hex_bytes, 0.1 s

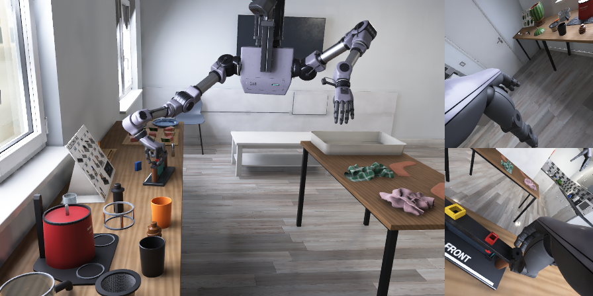R -321 620 1850, -1 100 0, 100 1 -5, 28, tips 15 25 124, 22 69 125, 5 68 125, -11 40 66, -27 37 60. L 515 337 1676, 0 100 0, 16 0 99, 96, tips 15 12 123, 26 -105 124, 5 -106 125, -16 -106 122, -40 -102 103. Base. Camera 743, 1 28 96, 100 -3 0

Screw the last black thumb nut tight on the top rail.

80080080080180188CC838008008007FE7F18008007E8800800800800800800800800800800800800800000800800800800800800800800800800800800800800800800800800
